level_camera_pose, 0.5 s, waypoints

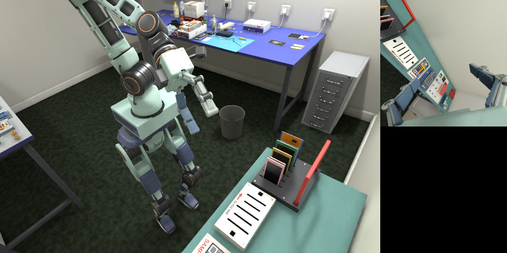R -4 343 377, 40 59 -71, 30 -81 -50, 138. Base. Camera 746, -7 67 74, 99 10 0
R499586344540559429530419450138 B500500500

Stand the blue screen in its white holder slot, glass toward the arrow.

R535602363544563436585448507138
